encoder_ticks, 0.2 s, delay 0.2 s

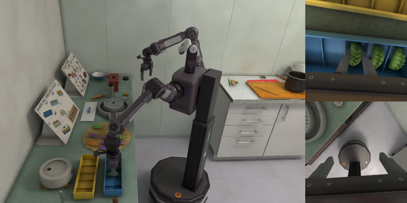R joints 162 7 -143 108 -31 58 -173, 439 -62 244, 0 0 -100, 0 -100 0, 110. L joints 15 126 -80 85 -30 39 -62, 121 726 35, 0 0 -100, 66 -75 0, 30. Torso joints 646. Base. Camera -536 1470 1055, 44 -75 -50, -84 -54 6
3890,2125,424,3273,1692,2704,85,110,2218,3486,1137,3020,1710,2491,1338,30,646,0,0,2048

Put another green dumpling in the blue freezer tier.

3890,2126,424,3273,1692,2704,84,110,2209,3544,1167,3055,1688,2517,1341,30,646,0,0,2048
